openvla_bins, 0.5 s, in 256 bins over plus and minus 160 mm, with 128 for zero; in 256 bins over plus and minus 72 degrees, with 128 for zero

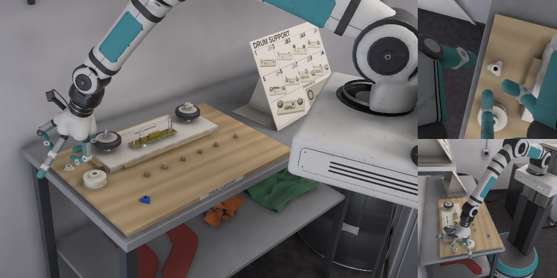R -374 37 1249, -42 72 56, 91 32 27, 46, tips 0 -36 138, 112 -36 129, 17 23 133, -17 23 133, -112 -36 129. Base. Camera 748, 7 -86 -50

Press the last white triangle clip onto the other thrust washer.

129 137 136 123 135 117 49 128 132 127 126 129 129 126 125 125 130 125 126 129 128 129 128 128 128
